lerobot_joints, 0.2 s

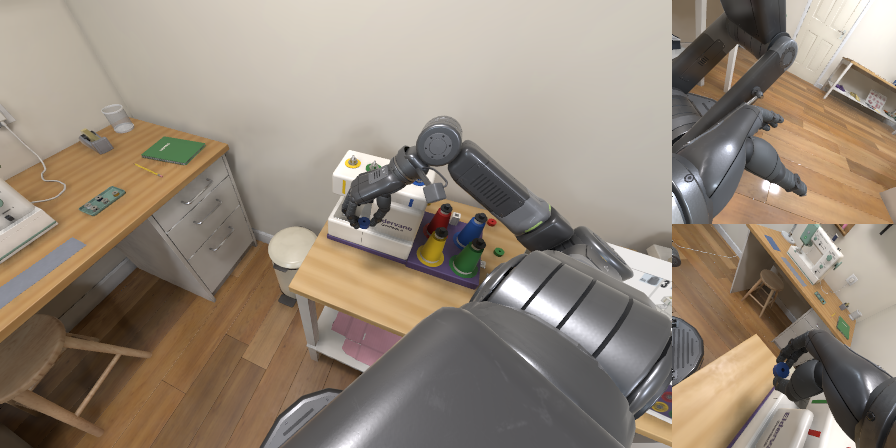R joints -9 59 23 126 86 -82 -25, 322 -334 982, 0 0 -100, 65 76 0, 18, tips 15 31 124, 23 65 125, 5 65 124, -10 42 56, -22 41 51. L joints -2 17 -27 30 41 -93 -107, -82 334 539, -77 44 -47, 51 86 -3, 96, tips 15 12 123, 21 -106 124, 4 -106 125, -13 -107 122, -28 -104 102. Torso joints 332. Base. Head -37 49. Camera 59 -48 1420, 51 -40 -76, -61 -80 1
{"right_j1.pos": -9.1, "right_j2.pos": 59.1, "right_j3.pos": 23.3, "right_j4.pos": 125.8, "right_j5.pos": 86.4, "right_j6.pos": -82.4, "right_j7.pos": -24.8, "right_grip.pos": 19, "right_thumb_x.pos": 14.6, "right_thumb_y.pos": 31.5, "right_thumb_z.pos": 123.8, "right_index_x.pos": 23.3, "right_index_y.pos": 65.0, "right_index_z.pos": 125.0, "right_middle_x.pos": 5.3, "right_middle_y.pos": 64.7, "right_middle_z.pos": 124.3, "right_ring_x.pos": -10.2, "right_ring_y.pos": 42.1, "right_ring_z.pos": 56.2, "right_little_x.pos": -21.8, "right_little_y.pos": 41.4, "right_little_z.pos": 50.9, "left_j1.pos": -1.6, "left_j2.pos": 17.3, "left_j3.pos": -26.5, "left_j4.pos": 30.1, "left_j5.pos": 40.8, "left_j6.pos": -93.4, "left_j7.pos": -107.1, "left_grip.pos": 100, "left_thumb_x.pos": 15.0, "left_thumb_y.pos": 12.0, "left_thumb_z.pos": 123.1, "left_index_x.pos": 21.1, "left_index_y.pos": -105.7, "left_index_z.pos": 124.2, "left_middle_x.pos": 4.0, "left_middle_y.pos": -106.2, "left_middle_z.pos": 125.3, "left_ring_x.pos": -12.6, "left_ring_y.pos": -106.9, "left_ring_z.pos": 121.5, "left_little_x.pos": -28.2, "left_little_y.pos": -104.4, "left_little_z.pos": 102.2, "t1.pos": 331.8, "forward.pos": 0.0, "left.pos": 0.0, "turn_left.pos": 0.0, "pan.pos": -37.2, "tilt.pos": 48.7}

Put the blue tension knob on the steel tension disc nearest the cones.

{"right_j1.pos": -9.2, "right_j2.pos": 61.5, "right_j3.pos": 31.1, "right_j4.pos": 119.0, "right_j5.pos": 92.3, "right_j6.pos": -87.6, "right_j7.pos": -30.1, "right_grip.pos": 4, "right_thumb_x.pos": 16.9, "right_thumb_y.pos": 56.4, "right_thumb_z.pos": 113.9, "right_index_x.pos": 21.4, "right_index_y.pos": 51.0, "right_index_z.pos": 120.6, "right_middle_x.pos": 5.3, "right_middle_y.pos": 52.8, "right_middle_z.pos": 119.5, "right_ring_x.pos": -10.2, "right_ring_y.pos": 42.5, "right_ring_z.pos": 55.7, "right_little_x.pos": -21.4, "right_little_y.pos": 41.4, "right_little_z.pos": 50.7, "left_j1.pos": -1.6, "left_j2.pos": 17.3, "left_j3.pos": -26.5, "left_j4.pos": 30.2, "left_j5.pos": 40.8, "left_j6.pos": -93.4, "left_j7.pos": -107.0, "left_grip.pos": 100, "left_thumb_x.pos": 15.0, "left_thumb_y.pos": 12.0, "left_thumb_z.pos": 123.1, "left_index_x.pos": 21.1, "left_index_y.pos": -105.7, "left_index_z.pos": 124.2, "left_middle_x.pos": 4.0, "left_middle_y.pos": -106.2, "left_middle_z.pos": 125.3, "left_ring_x.pos": -12.6, "left_ring_y.pos": -106.9, "left_ring_z.pos": 121.5, "left_little_x.pos": -28.2, "left_little_y.pos": -104.4, "left_little_z.pos": 102.2, "t1.pos": 331.8, "forward.pos": 0.0, "left.pos": 0.0, "turn_left.pos": 0.0, "pan.pos": -37.3, "tilt.pos": 48.7}
